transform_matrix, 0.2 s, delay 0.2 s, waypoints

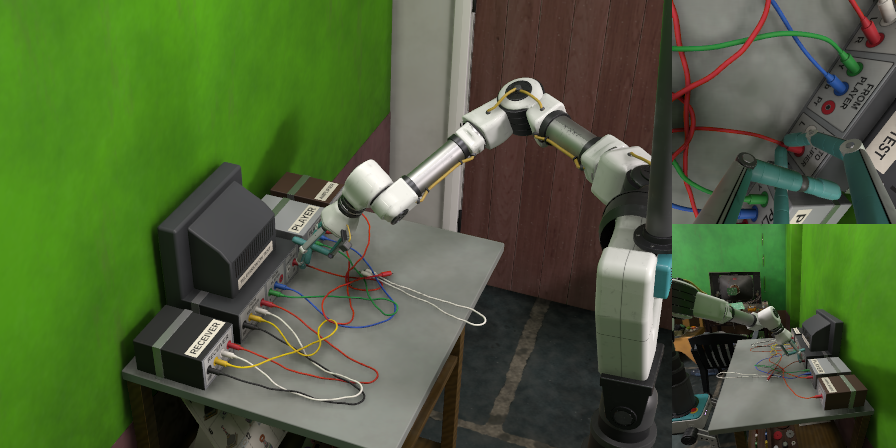R 763 -207 44, 51 3 -86, 86 4 51, 33, tips 0 53 154, 7 2 198, -8 1 198. Base. Camera -83 1517 1454, 34 -76 -56, -92 -40 -1
matrix: -0.054 0.858 0.511 0.763 0.999 0.045 0.030 -0.207 0.003 0.512 -0.859 0.044; gripper: 0.033; thumb: 0.000 0.053 0.154; index: 0.007 0.002 0.198; middle: -0.008 0.001 0.198
base: 0.000 0.000 0.000

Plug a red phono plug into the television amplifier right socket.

matrix: -0.047 0.851 0.523 0.762 0.999 0.041 0.023 -0.208 -0.002 0.524 -0.852 0.045; index: 0.012 0.008 0.199; middle: -0.013 0.006 0.199
